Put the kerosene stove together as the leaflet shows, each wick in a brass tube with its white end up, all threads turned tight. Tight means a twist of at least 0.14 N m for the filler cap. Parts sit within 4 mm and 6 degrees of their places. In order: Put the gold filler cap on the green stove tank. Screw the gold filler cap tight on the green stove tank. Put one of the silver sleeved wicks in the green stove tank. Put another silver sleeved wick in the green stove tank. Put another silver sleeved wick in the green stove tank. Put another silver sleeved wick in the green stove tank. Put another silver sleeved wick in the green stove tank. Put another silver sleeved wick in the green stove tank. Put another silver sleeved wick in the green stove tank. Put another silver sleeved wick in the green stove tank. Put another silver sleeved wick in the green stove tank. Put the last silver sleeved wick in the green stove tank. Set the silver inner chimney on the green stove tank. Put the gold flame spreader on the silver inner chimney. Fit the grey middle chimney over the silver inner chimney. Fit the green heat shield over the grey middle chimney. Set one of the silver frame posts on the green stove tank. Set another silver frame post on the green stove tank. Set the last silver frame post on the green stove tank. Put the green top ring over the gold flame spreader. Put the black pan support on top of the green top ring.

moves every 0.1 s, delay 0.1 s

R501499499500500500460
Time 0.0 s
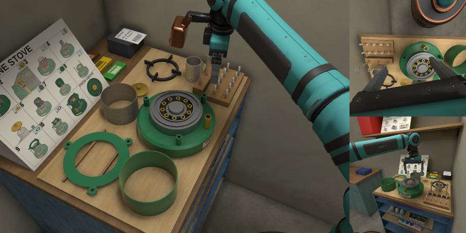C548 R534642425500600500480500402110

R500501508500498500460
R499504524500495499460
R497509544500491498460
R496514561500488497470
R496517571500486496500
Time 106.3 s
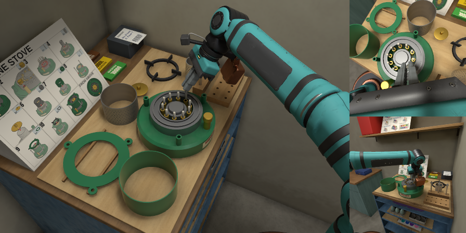C548 R511661425451587488476500597006

hold
R501502499
R501505499
R501508499
R501511499
R501517499
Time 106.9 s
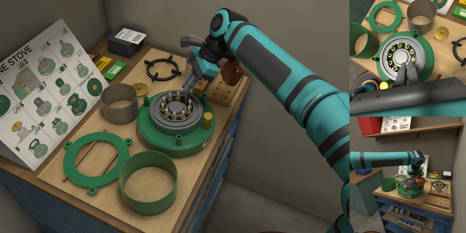C548 R511663425451587488476500597006

R500522499
R500522499
R501519499
R501511499
R501505499
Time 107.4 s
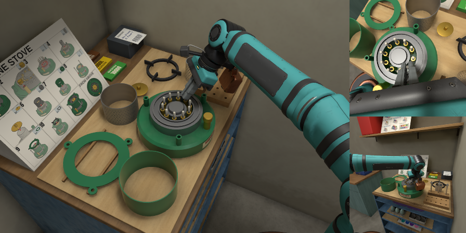C548 R511672425451586488476500597006

hold
hold
R501499499500500500511
hold
hold
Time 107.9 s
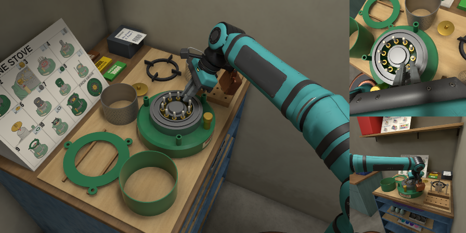C548 R511673425451586488476500597017

hold
R501497498
R501491498
R501484499
R500479499
R500479499
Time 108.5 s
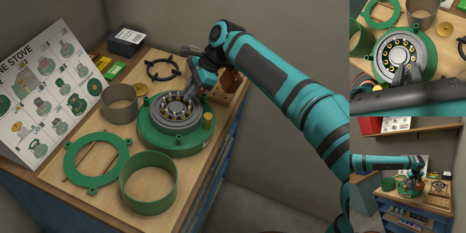C548 R511670425451587488476500597017

R500485499
hold
hold
R501498499
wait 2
R501494502500501499540
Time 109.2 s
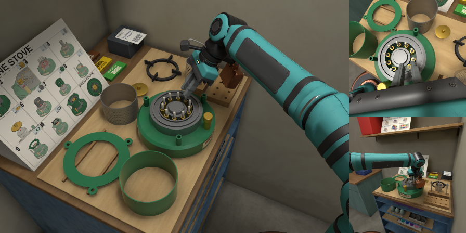C548 R511666425451587488476500597017

R502489509501503497540
R506489527502507491540
R510492546503512484540
R513496564503517478524
R515499575502520473500
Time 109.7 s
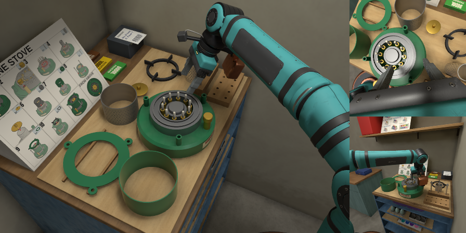C548 R513663435461592494485500599081

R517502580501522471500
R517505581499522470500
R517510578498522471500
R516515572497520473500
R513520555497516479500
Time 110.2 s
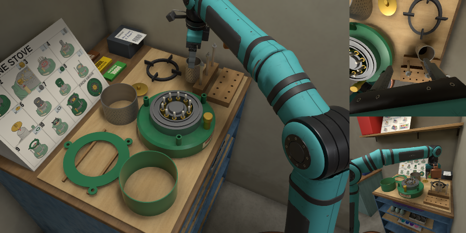C548 R519665467500600499516501599081

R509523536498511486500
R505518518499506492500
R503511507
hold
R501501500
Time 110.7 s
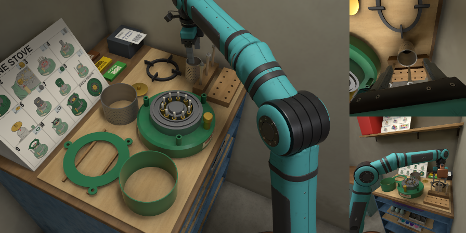C548 R522673480516599495528500596081

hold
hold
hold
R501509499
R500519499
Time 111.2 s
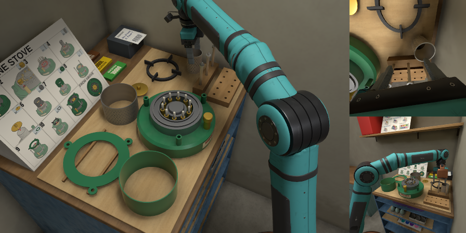C548 R522673480516599495528500596081

R500527499
R500528499
R501524499
R501519499
R501511499
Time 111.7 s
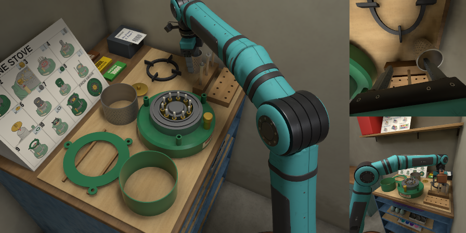C548 R521684480516599495528500596081

hold
hold
hold
R501498499500500500471
hold
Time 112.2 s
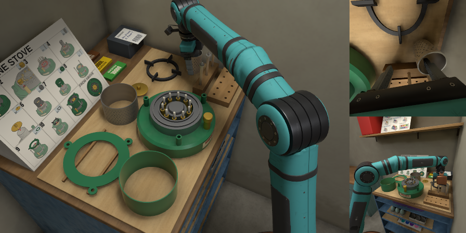C548 R521686480516599495528500596080

hold
hold
hold
hold
R501487498500500500529
R501475499
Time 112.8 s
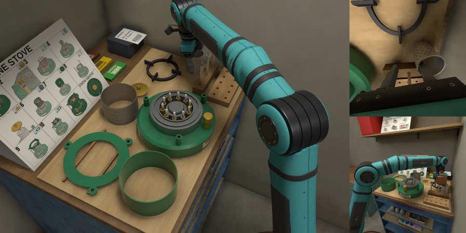C548 R522686480516599495528500596054

R501467503501502502500
R503467510502505505500
R505470522503510509500
R507475531505513513500
R507486529505512512500
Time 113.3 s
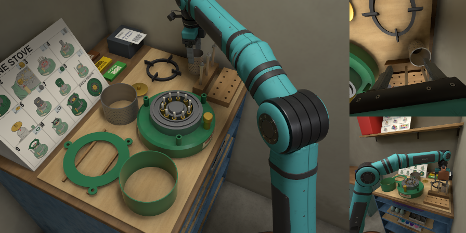C548 R522674485510599496535500594081

R505496521504509509500
R503502510
R501503504
R501502501
hold
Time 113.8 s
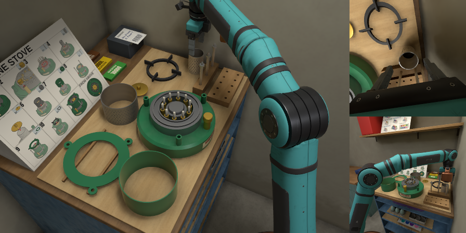C548 R524673492500600500544500590081

R501500499
hold
hold
hold
R501513500
R502527500
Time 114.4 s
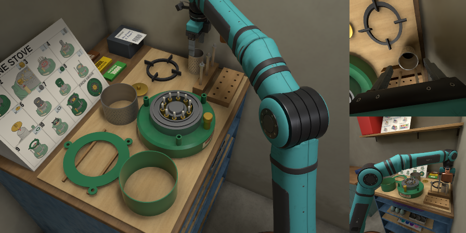C548 R524674492500600500544500590081

R502535500500501500500
R502530500
R501519499
hold
hold
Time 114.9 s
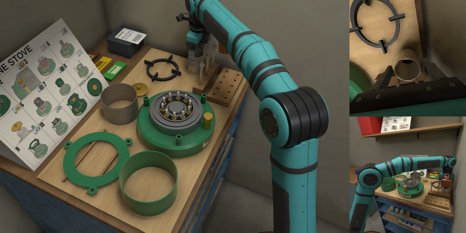C548 R524686493500600500545500589081

hold
hold
R501498499500500501471
hold
hold
hold
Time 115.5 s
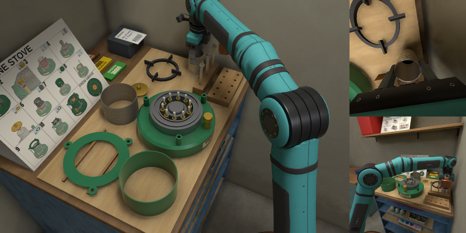C548 R524686493499600500545501589058

hold
R501499499501500500492
hold
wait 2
R501482499
R500463498
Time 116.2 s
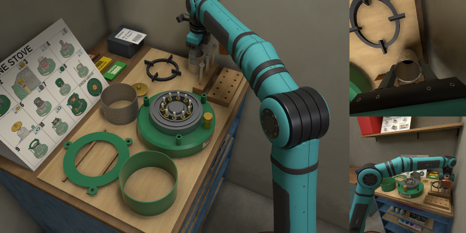C548 R524686493499600500545500589058

R499440494500500500500
R497428486
R493428471
R489434455
R485444439
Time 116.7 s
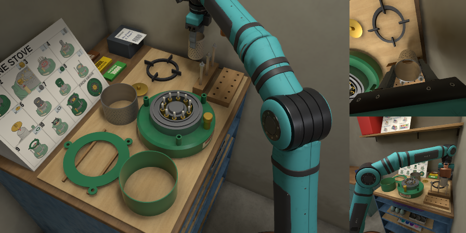C548 R523662487499600500545500589058

R483454430
R481465424
R481473421
R480480419
R479485418
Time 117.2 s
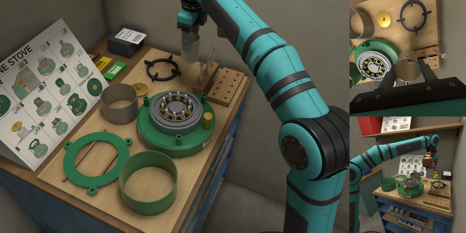C548 R515646458500600501545500589058

R479491418
R479497418
R482507425
R484516435
R490523456
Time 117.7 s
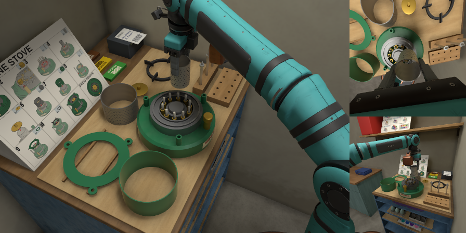C548 R506645425500600501545499589058

R494524475
R498518490
R500510496
hold
hold
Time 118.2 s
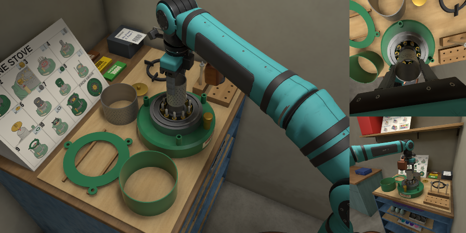C548 R504653417499600500545500589058

hold
R501509500
R501518500
R501522499
R501519499501499500500
R501514498
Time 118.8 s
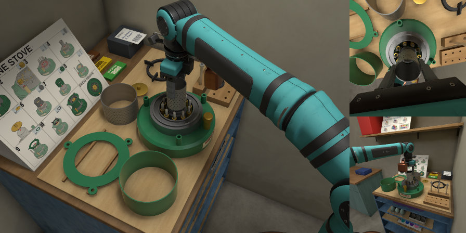C548 R504658417499600500545500589058

R501512499
R500507499
hold
hold
hold
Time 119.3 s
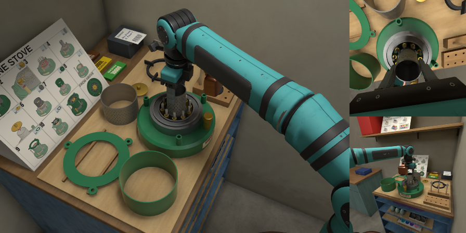C548 R504662417499600501544499590058

R501500499500500501512
hold
hold
hold
R501493498
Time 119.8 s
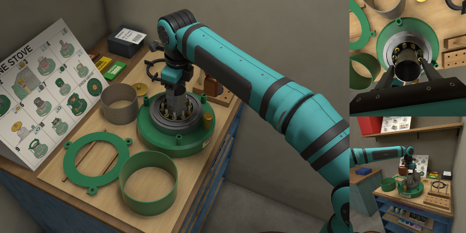C548 R504663417499600501544500590070

R501484498
R501477498
R501474499
R500478499
hold
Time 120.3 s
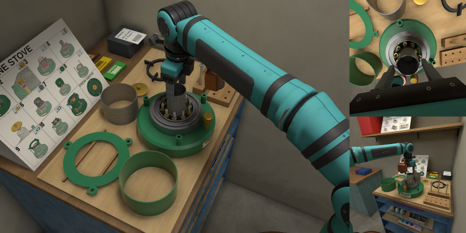C548 R504656417499600501544500590070

hold
hold
hold
R500490500500500500464
R498484503
R488487516500498500500
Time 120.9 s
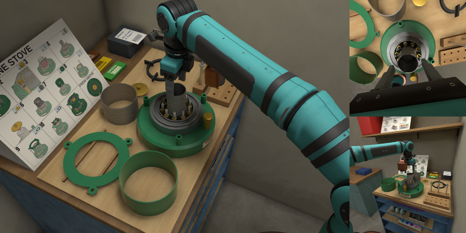C548 R504654417499600501544500590069

R477497530500497500500
R465511545500495500500
R458521554500494500500
R455528558500493500500
R454533559500493500500
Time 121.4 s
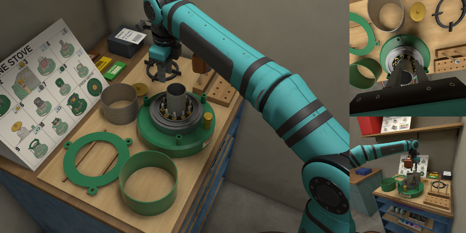C548 R494654430499600500539500592034

R455538558500494500500
R457543556500494500500
R461549550501495500500
R467553543501495500500
R478552528
